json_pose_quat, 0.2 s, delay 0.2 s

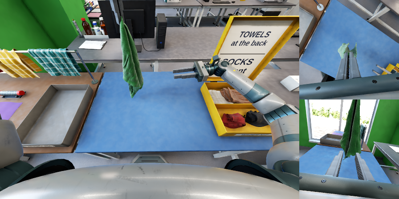R 604 -157 254, 0 99 -15, 100 0 1, 38. L 631 119 510, 13 0 -99, 65 -76 8, 3. Base. Head 0 54. Camera 129 -1 655, 58 0 -82, 0 -100 0
{"right": {"position": [0.604, -0.157, 0.254], "rotation": [0.459, -0.535, -0.537, -0.463], "gripper": 0.038}, "left": {"position": [0.631, 0.119, 0.510], "rotation": [0.021, 0.935, 0.349, 0.060], "gripper": 0.003}, "base": [0.000, 0.000, 0.000], "head": [0.000, 0.949]}

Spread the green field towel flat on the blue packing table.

{"right": {"position": [0.602, -0.150, 0.255], "rotation": [0.482, -0.519, -0.516, -0.481]}, "left": {"position": [0.610, 0.113, 0.528], "rotation": [0.020, 0.923, 0.381, 0.047]}}
